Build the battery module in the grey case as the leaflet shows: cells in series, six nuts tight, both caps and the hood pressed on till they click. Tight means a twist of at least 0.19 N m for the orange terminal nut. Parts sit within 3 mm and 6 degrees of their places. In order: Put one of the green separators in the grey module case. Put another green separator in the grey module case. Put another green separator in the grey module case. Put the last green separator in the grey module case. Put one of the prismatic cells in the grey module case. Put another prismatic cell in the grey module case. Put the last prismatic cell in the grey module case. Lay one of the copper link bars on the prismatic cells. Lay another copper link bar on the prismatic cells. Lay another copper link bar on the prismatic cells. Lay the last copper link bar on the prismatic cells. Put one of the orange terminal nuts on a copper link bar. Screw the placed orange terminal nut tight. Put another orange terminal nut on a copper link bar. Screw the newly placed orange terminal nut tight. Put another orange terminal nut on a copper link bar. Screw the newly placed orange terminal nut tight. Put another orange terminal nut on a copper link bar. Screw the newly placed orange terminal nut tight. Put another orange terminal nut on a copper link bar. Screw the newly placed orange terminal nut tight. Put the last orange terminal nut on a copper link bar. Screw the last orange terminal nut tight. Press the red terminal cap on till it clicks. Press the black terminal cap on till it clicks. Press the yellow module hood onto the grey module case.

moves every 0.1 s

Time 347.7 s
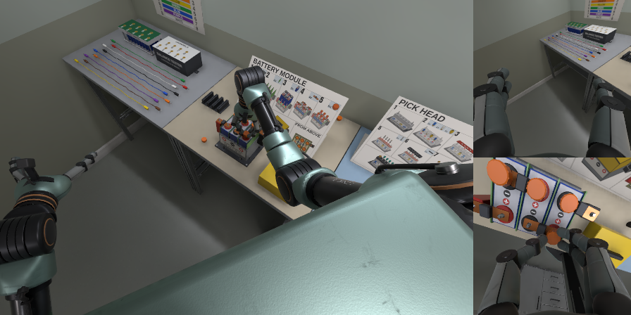C559 R509658372499600500594500467014t500484645i512515646m488516647e539615299 L389612313460537584591525532126t500575645i512426647m488426647e425624193

R502499500500559499500t500509497m500492497
R502499499500549499500t500506498i500495498m500494498
R501499499500507500500t500502499i500499499m500498499
R501498498500465500500t500499500i500501500m500501500
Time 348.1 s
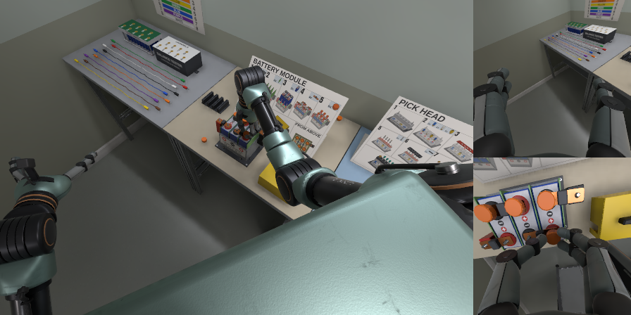C559 R509658372500600500575500434016t500483646i512516646m488516647e539615299 L389612313460537584591525532126t500575645i512426647m488426647e425624193

R501497498500445500500t500498500i500502500m500503500
R500497498500440500500t500497500i500504500m500504500
R500498498500441501500m500504500
R500498498500440501500t500498499
